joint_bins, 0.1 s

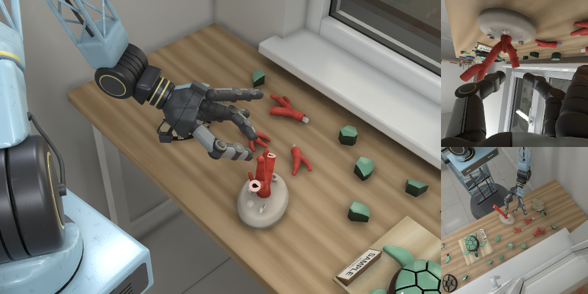R joints -55 55 -26 127 -69 43 75, 568 27 137, 37 -81 -46, 89 46 -9, 36, tips 0 -31 176, 30 122 159, 0 28 178, -30 124 157. Torso joints 559. Base. Camera -104 -457 945, 55 45 -71, 64 -77 1

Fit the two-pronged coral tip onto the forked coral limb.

134 122 129 128 125 123 112 61 128 128 128 128 128 128 128 128 128 128 128 128 128 128 128 128
